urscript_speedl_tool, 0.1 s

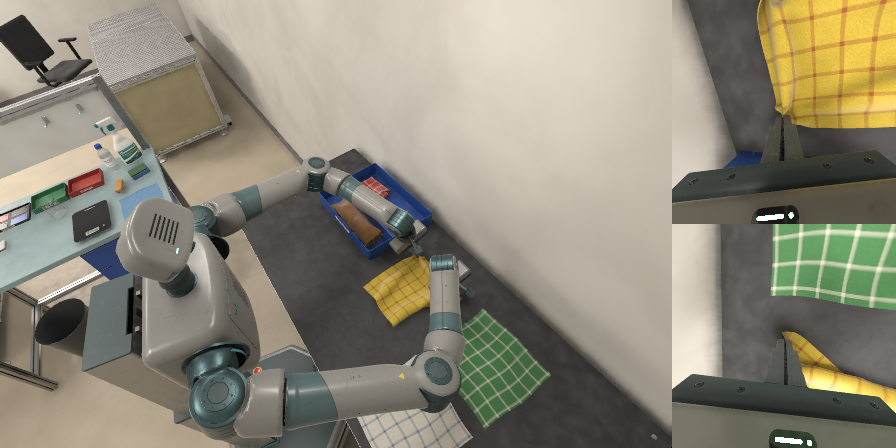R 262 1116 569, 28 95 17, -81 32 -48, 2. L 159 1114 744, 27 95 17, -81 32 -48, 3. Base. Camera 1150, -10 77 63, 99 13 0

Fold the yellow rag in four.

speedl(in_tool([0.005, 0.028, 0.014, -0.04, -0.03, 0.00]), a=5) # right
rq_move(255) # right
speedl(in_tool([-0.001, 0.022, 0.020, 0.00, 0.00, 0.00]), a=5) # left
rq_move(244) # left
set_base([0.000, 0.000, 0.00])
